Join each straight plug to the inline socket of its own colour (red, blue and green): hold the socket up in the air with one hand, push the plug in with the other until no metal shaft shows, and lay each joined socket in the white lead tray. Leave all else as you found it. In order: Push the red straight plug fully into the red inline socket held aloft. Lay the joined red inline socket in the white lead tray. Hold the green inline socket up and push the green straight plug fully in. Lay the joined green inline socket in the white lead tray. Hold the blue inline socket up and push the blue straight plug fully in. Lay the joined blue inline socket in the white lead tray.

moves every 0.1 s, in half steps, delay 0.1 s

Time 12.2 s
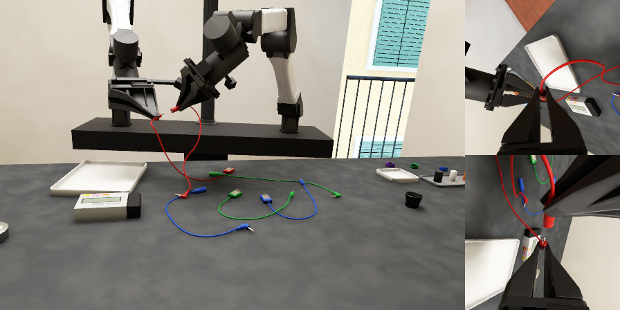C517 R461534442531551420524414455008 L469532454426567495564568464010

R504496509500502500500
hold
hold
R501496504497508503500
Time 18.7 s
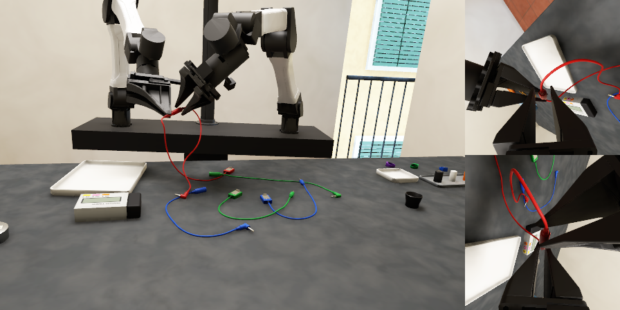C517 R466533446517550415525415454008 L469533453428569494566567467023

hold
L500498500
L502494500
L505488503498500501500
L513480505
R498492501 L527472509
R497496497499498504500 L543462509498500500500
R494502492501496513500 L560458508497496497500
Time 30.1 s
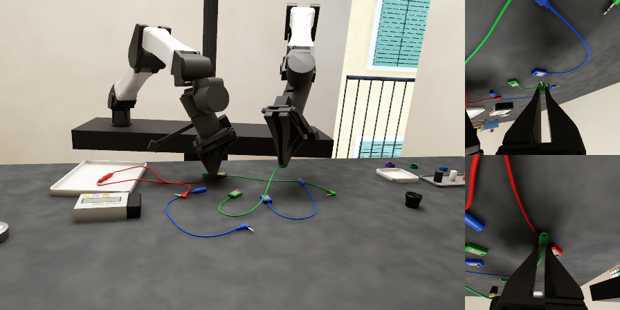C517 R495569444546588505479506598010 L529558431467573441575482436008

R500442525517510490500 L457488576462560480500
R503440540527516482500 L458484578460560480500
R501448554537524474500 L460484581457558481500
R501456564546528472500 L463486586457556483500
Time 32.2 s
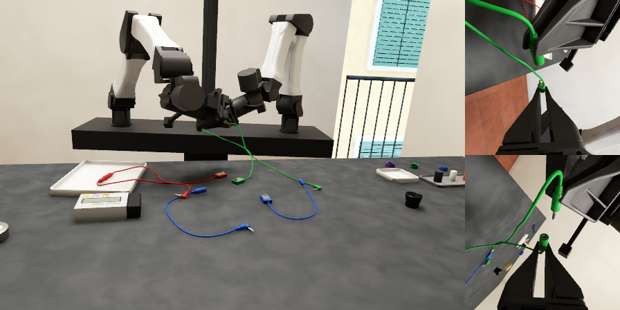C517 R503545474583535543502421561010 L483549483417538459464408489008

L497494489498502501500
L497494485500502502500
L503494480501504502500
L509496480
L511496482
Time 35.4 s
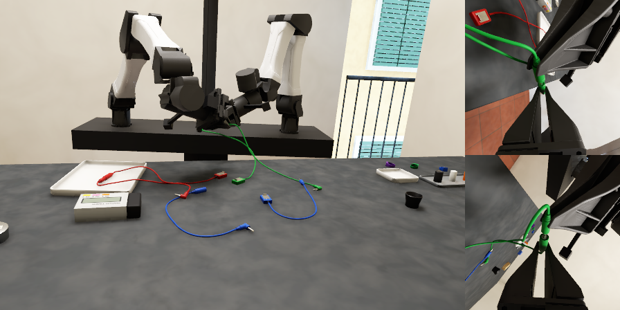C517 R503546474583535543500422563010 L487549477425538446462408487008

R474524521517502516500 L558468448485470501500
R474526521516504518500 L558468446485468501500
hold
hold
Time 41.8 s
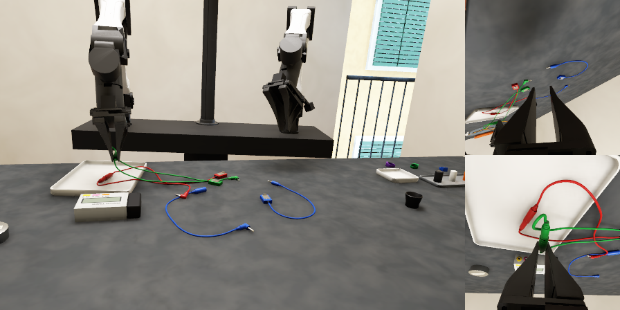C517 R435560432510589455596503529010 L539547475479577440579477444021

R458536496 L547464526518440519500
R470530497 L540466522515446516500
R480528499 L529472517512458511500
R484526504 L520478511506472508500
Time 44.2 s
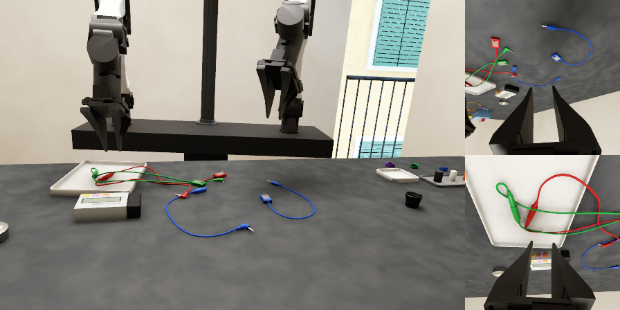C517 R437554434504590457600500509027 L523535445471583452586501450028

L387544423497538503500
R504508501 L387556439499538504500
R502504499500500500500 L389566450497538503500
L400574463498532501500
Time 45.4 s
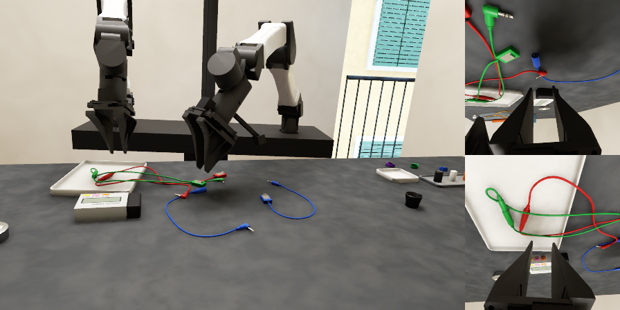C517 R439555434502591458600500506027 L486560422451578462560499420028

hold
L492524506
L490534506504502499500
L486548505
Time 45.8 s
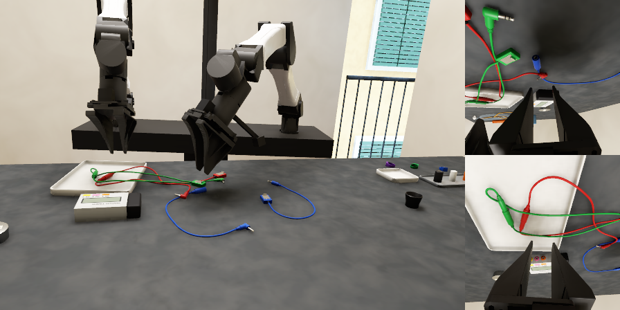C517 R439555434502591458600500506027 L486561422451579462560499420028

L485556503
L487556503504502501500
L493554502
L497548503504500499500
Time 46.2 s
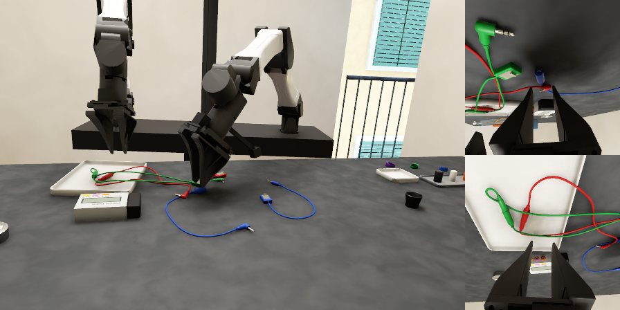C517 R439555434502591458600500506027 L484569422451579464559500419028

L499544506
L502536507
L500532508
hold
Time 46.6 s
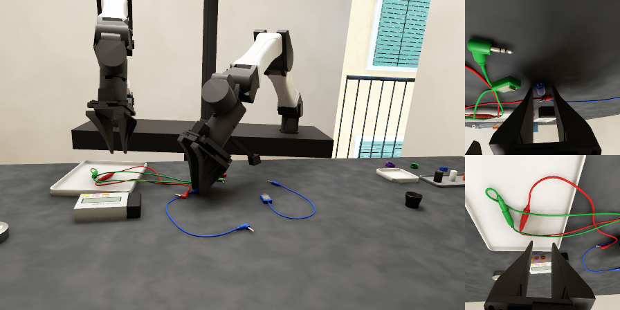C517 R439555434502591458600500506027 L484572422451579464559500419028

L501530506502500499473
hold
hold
hold
hold
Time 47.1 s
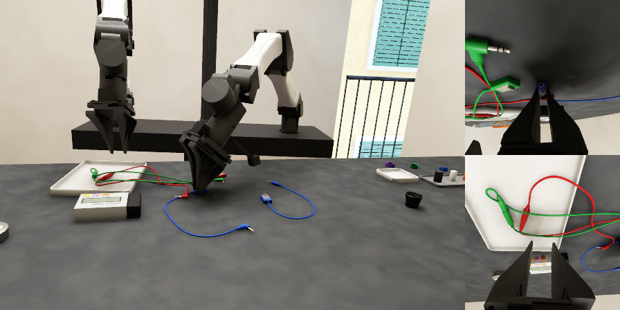C517 R439555434502591458600500506027 L484572422450578463559499419010

hold
hold
hold
hold
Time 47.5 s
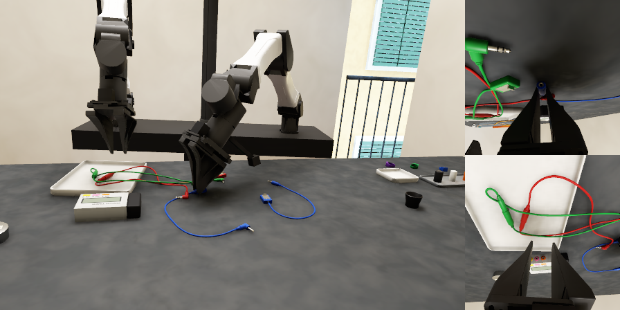C517 R439555434502591458600500506027 L484572422450578463559499419010

L504522509
L504512509
L501496515505496497500
L497480522505492495500
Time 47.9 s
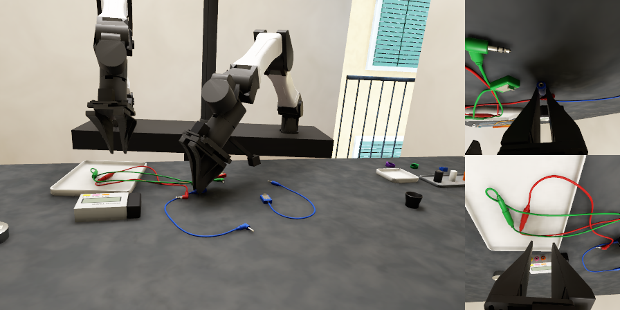C517 R439555434502591458600500506027 L484572422450578463559499419010

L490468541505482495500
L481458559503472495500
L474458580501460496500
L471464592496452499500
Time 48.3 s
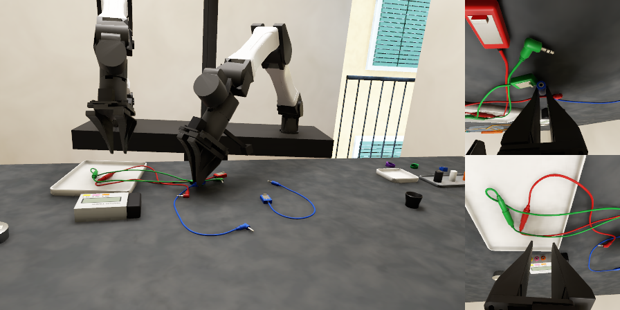C517 R439555434502591458600500506027 L482570431459582461570501429010

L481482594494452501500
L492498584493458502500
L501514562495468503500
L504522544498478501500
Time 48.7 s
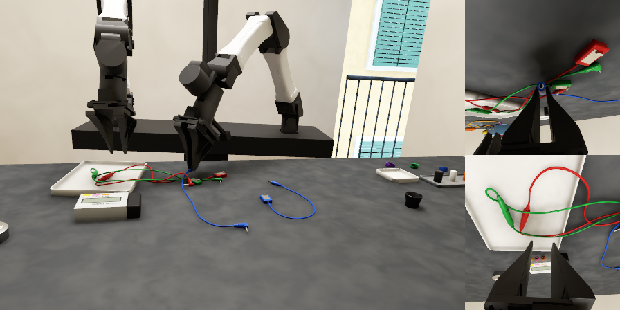C517 R439555434502591458600500506027 L479568448473581448588499453010

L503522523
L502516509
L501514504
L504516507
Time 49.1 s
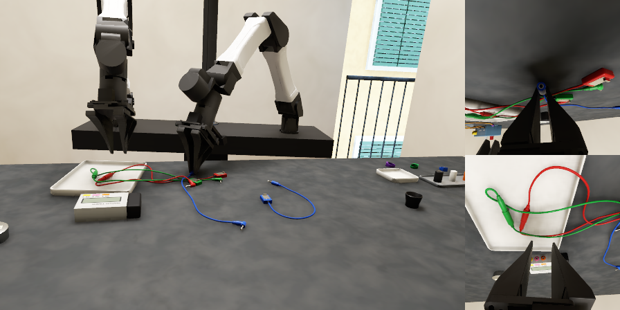C517 R439555434502591458600500506027 L479572451476580445591499459010

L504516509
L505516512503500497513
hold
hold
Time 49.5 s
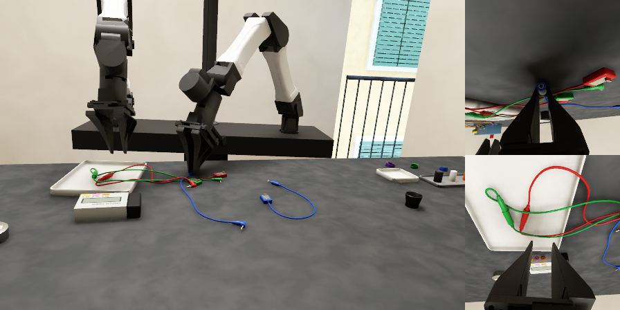C517 R439555434502591458600500506027 L478572451475579445591500459022

L508516508503498497500
hold
hold
hold
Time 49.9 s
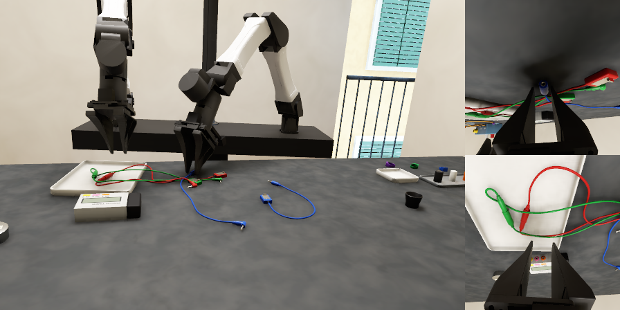C517 R439555434502591458600500506027 L478572451475579445591500459023

hold
hold
L510506509503498497503
L510490509
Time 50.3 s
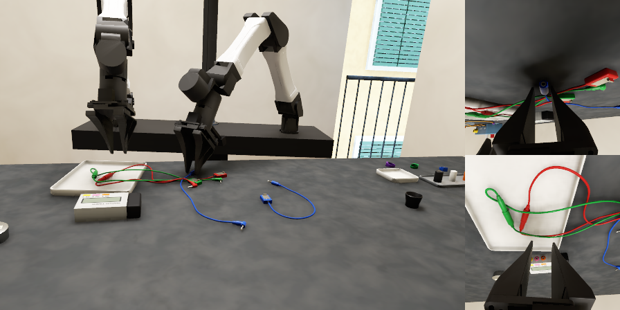C517 R439555434502591458600500506027 L478572451475579444591500459024

L509466515
L509436513
L514412503500492500500
L521404491501484502500
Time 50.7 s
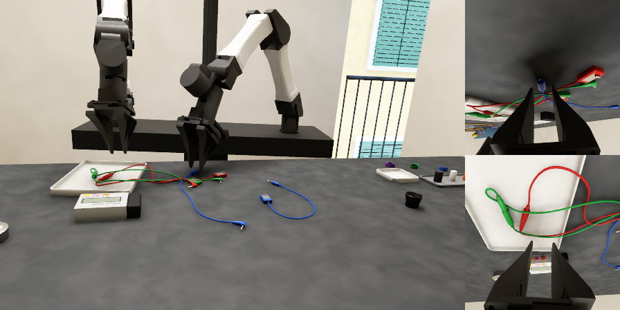C517 R439555434502591458600500506027 L481568454478582447592499460026

L537420482505468503500
R504504499 L561444470511452505500
R517502504500506502500 L585466463516438504500
R539500510500512502500 L599478458518432502500
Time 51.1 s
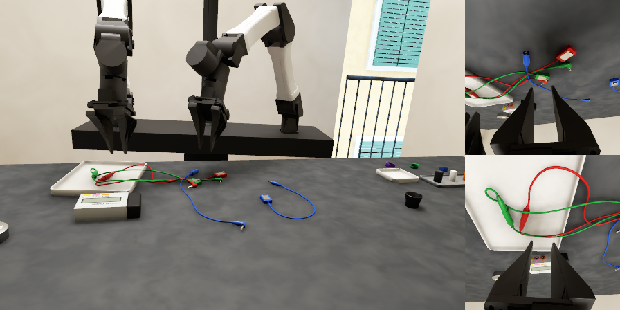C517 R439555435502591458600500505027 L489556451489585449598503482026

R571494521499520504500 L604492462518428502500
R596488530497526505500 L607502468518426500500
R608486537492530506500 L609504477519426498500
R605486540490528506500 L608504479517428498500
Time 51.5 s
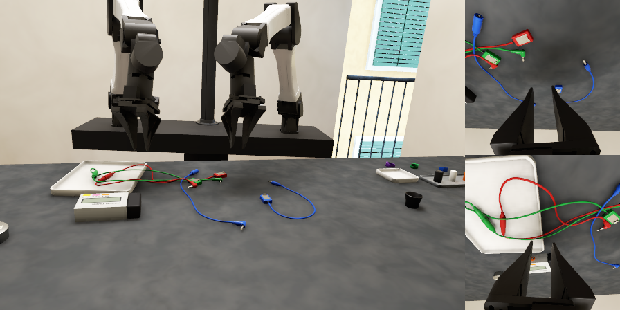C517 R454553440494590457600502491027 L509553444510591459595504531026

R580490534490522506500 L597510483513438497500
R554492523491516504500 L580522485509448498500
R530498513 L554538489505466497500
L534548494503480497500
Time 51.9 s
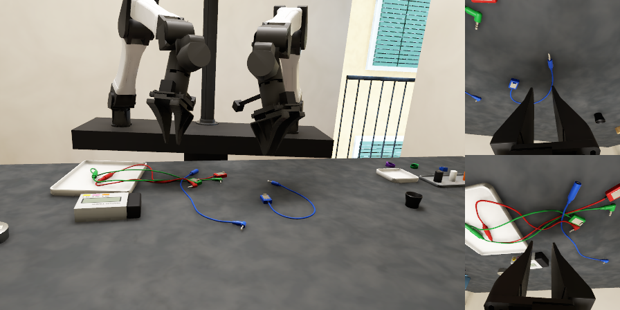C517 R468550446486587453597503477027 L526555441524593473576500565026

L523546497502490499500
L512540501
L508530502
hold
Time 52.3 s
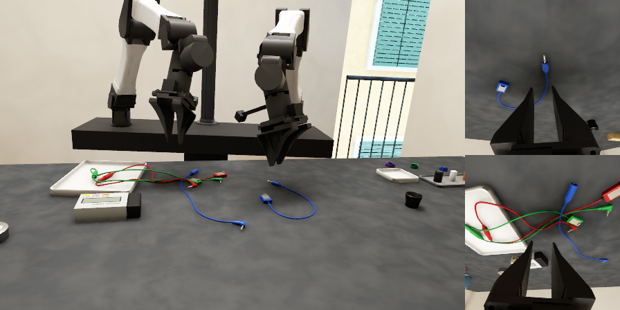C517 R469550446486587452597503477027 L529561440525593474572500569026

hold
hold
L510526502505498497500
L512536501
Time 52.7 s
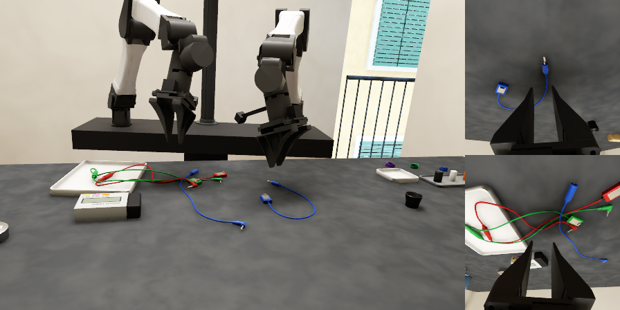C517 R469550446486587452597503477027 L529561440525593474572500569026

L514550501505498497500
L515556499505498497500
L512554501
L508548502
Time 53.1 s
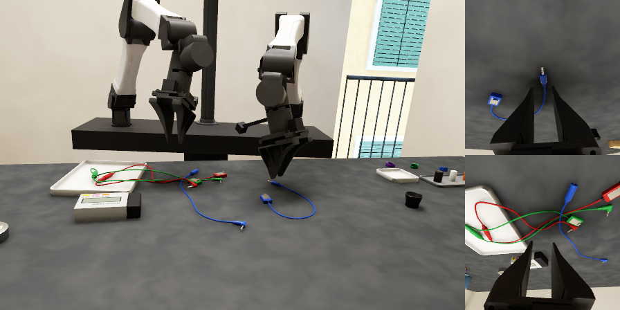C517 R469550446486587452597503477027 L531569440526593476571498570026

L505538505
L505528505
L505522505
L507522506503500497474
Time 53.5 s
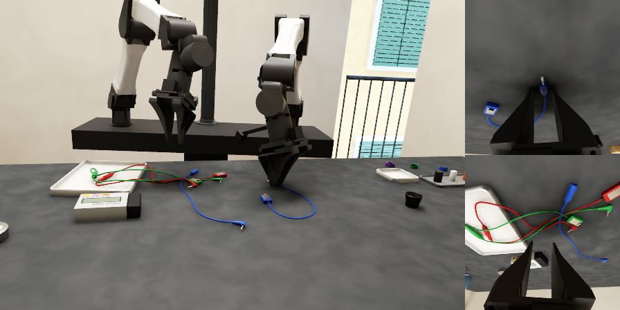C517 R469550446486587452597503477027 L530573440526593476571498570026

hold
hold
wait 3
R506510499500504502500 L501506502
R514516501498506501500 L500486502502500500500
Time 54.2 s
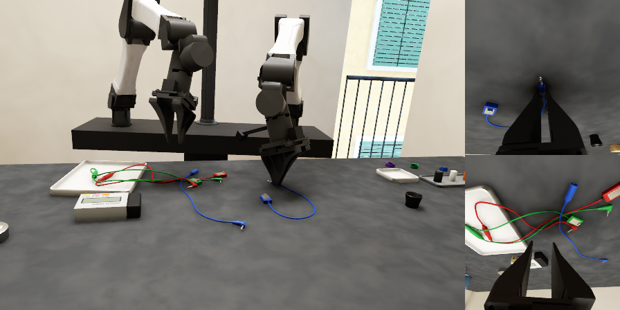C517 R469550446486587452597503477027 L531573440527593476571497570008

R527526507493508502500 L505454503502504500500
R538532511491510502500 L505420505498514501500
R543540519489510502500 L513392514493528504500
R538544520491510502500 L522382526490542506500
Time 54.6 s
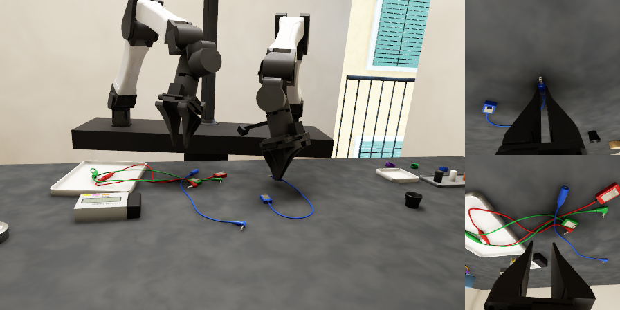C517 R474553447484585450596502472027 L532568443527594479574494567008

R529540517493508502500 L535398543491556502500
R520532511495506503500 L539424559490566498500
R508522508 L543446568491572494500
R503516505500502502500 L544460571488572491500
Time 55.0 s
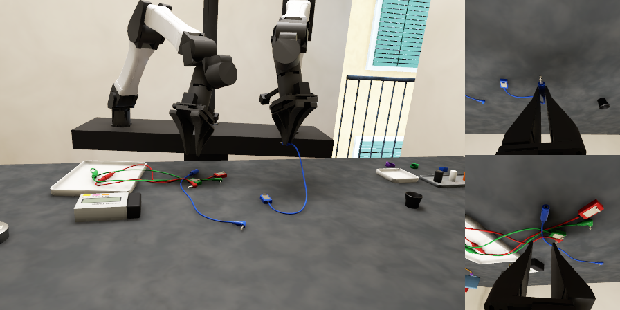C517 R481558451481582446595500467027 L537548450515592464593498536008

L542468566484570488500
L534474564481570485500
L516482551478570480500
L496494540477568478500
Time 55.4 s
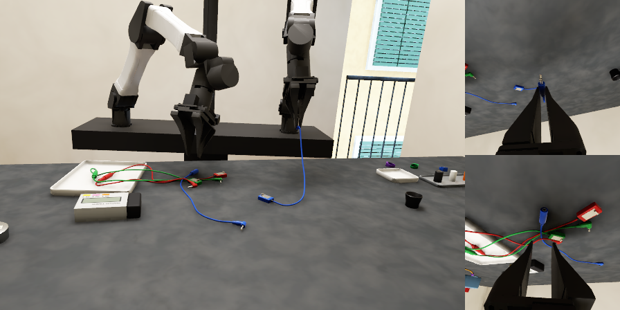C517 R481558451481582446594500467027 L544542463502587452599491488008

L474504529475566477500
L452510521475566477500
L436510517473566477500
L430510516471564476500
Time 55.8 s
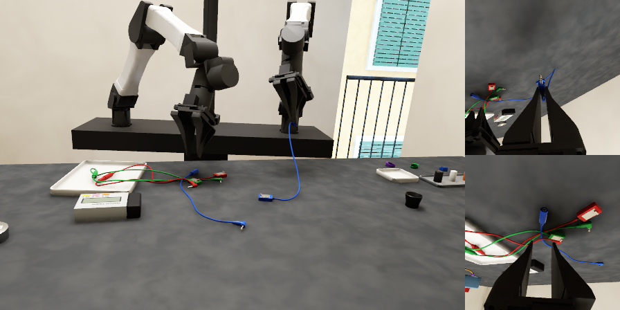C517 R481558451481582446594500467027 L540542469490579440581471449008

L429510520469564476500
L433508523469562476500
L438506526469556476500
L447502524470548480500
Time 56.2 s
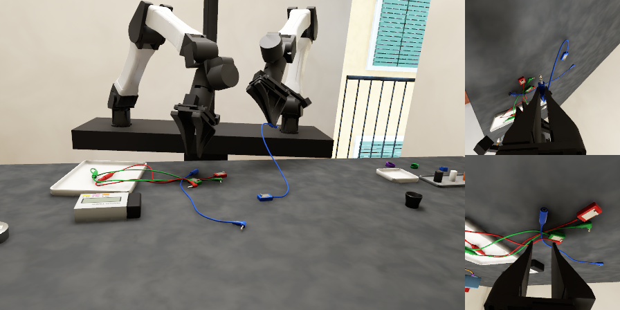C517 R481558451481582446594500467027 L527544472474569433547448428008

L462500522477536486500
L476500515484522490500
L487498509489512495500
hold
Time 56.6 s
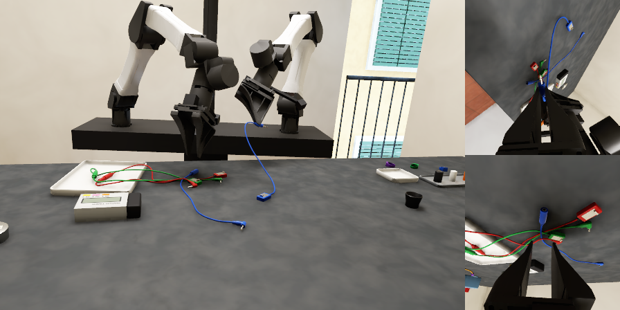C517 R481558451481582446594500467027 L518545476463562431522433429008

L500498502498502500500
hold
hold
R496520499500502502500
R493532494499504504500
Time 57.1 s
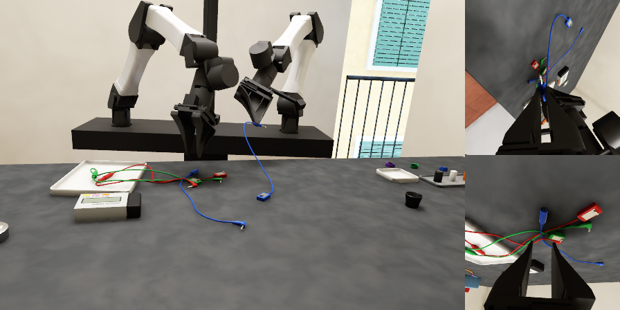C517 R481558451481582446594500467027 L518545476462561431520432429008

R491548494501506504500
R490558491501506504500
R489556493
R491550496
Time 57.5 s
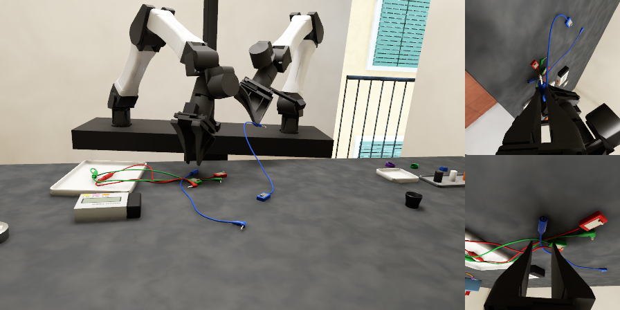C517 R480564450479582446594501465027 L518545476463561431520432429008

R494538499
R494530501
R492522500
R492520500501502502473
